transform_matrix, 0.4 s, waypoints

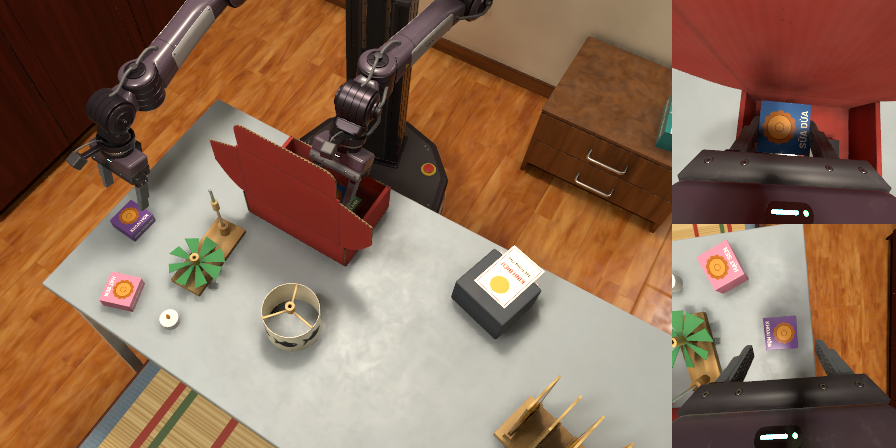R 598 -331 97, 23 -7 -97, -28 -96 0, 88. L 496 72 120, 46 -12 -88, -25 -97 0, 63. Base. Camera 1135 327 1205, -47 -18 -87, -32 95 -2
right matrix: 0.933 -0.280 0.226 0.598 -0.272 -0.960 -0.069 -0.331 0.237 0.003 -0.972 0.097; gripper: 0.088
left matrix: 0.849 -0.251 0.464 0.496 -0.221 -0.968 -0.119 0.072 0.480 -0.001 -0.878 0.120; gripper: 0.063
base: 0.000 0.000 0.000

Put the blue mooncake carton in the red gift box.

right matrix: 0.933 -0.280 0.226 0.608 -0.272 -0.960 -0.069 -0.328 0.237 0.003 -0.972 0.051
left matrix: 0.849 -0.252 0.464 0.512 -0.222 -0.968 -0.119 0.067 0.479 -0.002 -0.878 0.076; gripper: 0.054
